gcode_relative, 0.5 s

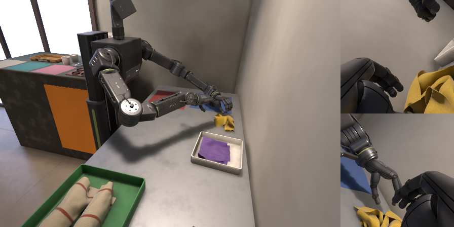R 580 -20 907, 34 37 -87, 58 64 50, 39, tips 13 14 104, 18 65 105, 3 66 105, -11 66 102, -23 68 92. L 684 71 856, 44 -56 -71, -44 55 -71, 32, tips 13 -18 105, 18 -62 106, 3 -62 106, -11 -62 102, -23 -64 92. Base. Camera 612 -1008 1383, -21 85 -48, 97 26 3

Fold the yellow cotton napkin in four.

T1 G91 G1 X0.0 Y0.0 Z0.0 A0.0 B0.0 C0.0 S39.1
T2 G91 G1 X10.1 Y-16.3 Z-9.1 A0.0 B0.1 C0.9 S32.2
